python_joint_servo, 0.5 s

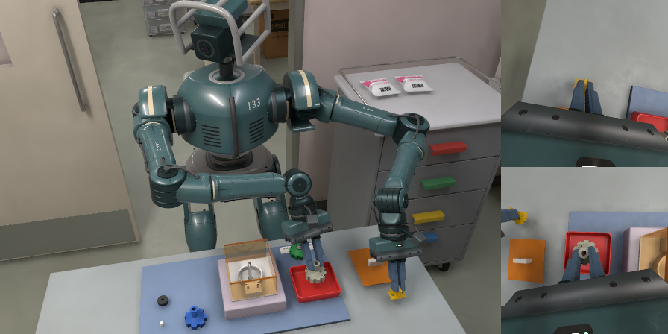R joints 88 -5 -94 84 -120 79 77, 482 143 89, 47 13 -87, 26 -97 -1, 16. L joints 72 62 -78 100 -119 63 43, 564 327 59, 52 0 -86, 0 -100 1, 5. Torso joints 326. Base. Camera 1170 -105 927, -79 11 -60, 17 99 -3
right.servo_j([1.538, -0.083, -1.632, 1.460, -2.092, 1.373, 1.350])
right.gripper.move(0.016)
left.servo_j([1.252, 1.080, -1.359, 1.743, -2.085, 1.103, 0.750])
left.gripper.move(0.005)
torso.move(0.326)
base.move(0.000, 0.000, 0.000)

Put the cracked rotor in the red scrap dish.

right.servo_j([1.480, -0.086, -1.682, 1.440, -2.148, 1.322, 1.367])
right.gripper.move(0.000)
left.gripper.move(0.000)
